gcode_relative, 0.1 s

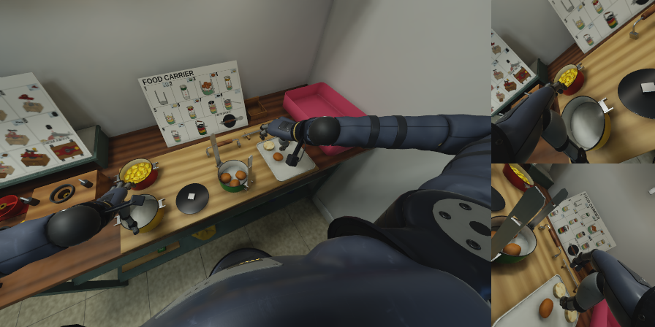R 466 -250 161, 31 -10 -95, 81 55 21, 62, tips 15 8 125, 24 85 126, 6 85 125, -10 41 65, -21 39 59. L 400 255 97, -1 0 -100, -99 -12 1, 96, tips 15 35 108, 21 -128 109, 4 -129 110, -12 -129 106, -30 -123 86. Head -19 56. Camera 117 -23 617, 53 -18 -83, -33 -95 0

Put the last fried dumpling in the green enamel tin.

T1 G91 G1 X1.4 Y-10.4 Z-18.3 A-1.5 B-0.8 C2.8 S61.9
